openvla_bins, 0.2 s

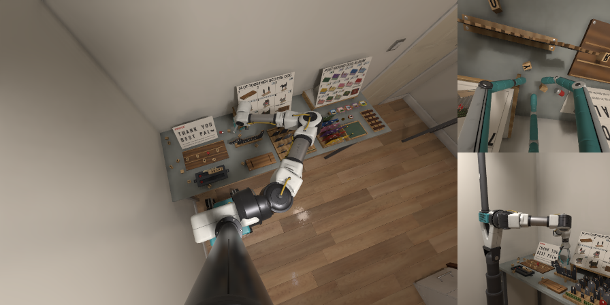R 63 -180 1195, -10 27 96, -100 -3 -10, 40, tips 0 -26 200, 23 13 200, -23 13 200. Base. Camera 1144, 0 -36 -93

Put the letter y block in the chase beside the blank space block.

129 129 128 127 128 124 58 128 128 128 128 128 128 128 128 128 128 128 128
